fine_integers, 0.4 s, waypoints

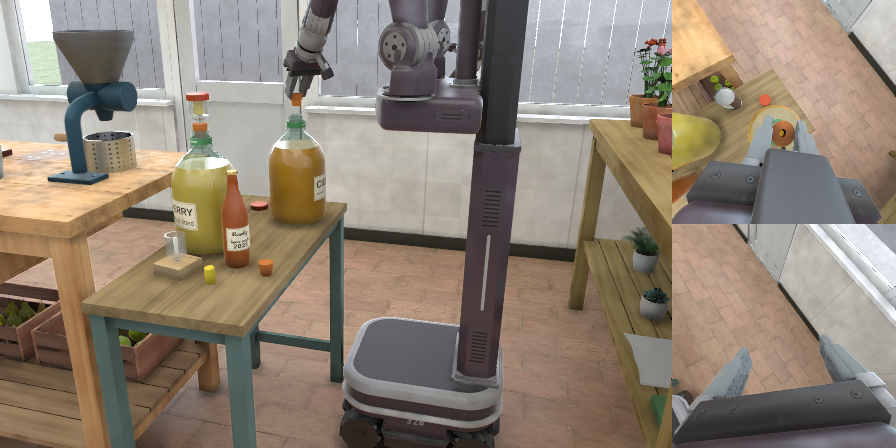R 15 -577 305, 45 -60 -66, -43 -80 42, 94. L 389 -9 360, 41 -41 -81, -70 -71 0, 32. Base. Camera -125 1517 563, 24 -91 -34, -97 -25 0
1540,-57703,30458,24074,-3949,7959,9400,38920,-942,36001,25774,-10548,8277,3215,0,0,0

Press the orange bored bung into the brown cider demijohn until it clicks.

1533,-57704,30455,24066,-3937,7960,9400,39099,-817,35444,25777,-10552,8279,2215,-7,6,-1
